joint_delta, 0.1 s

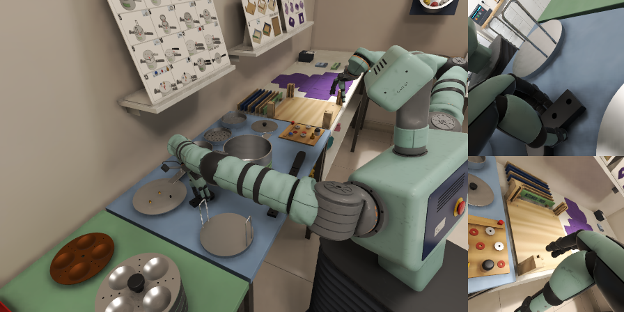R joints 117 99 -91 110 -128 89 -142, 536 -391 216, -1 1 -100, 90 -43 -1, 81, tips 13 -10 103, 18 89 104, 3 90 105. L joints 98 45 -104 39 -105 138 -36, 571 316 13, 0 0 -100, 99 13 0, 29, tips 13 -17 105, 18 -59 106, 4 -59 105. Torso joints 164. Base. Camera -109 621 685, 68 -47 -56, -59 -80 -5

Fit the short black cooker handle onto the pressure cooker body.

Rt500500500 L501503500504500500501484t500488497i500507498m500502499 B500500500
